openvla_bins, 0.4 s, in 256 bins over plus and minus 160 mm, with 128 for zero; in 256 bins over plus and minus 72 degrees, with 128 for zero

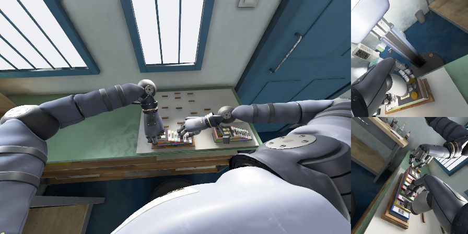R 47 96 586, -34 55 76, -94 -15 -31, 15, tips 15 32 124, 24 62 125, 7 62 125, -10 40 66, -21 39 59. L -102 96 537, 0 58 82, -20 -80 57, 8, tips 16 -33 124, 24 -57 126, 5 -57 124, -10 -42 56, -22 -42 51. Base. Head -23 55. Camera 597, 0 -58 -82

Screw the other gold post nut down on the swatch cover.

128 128 128 128 128 128 49 128 128 128 128 128 128 128 128 128 128 128 128 128 128 128 128 127 128 128 128 128 0 128 135 130 129 123 130 128 124 130 128 128 128 128 128 128 128 128 128 128 128
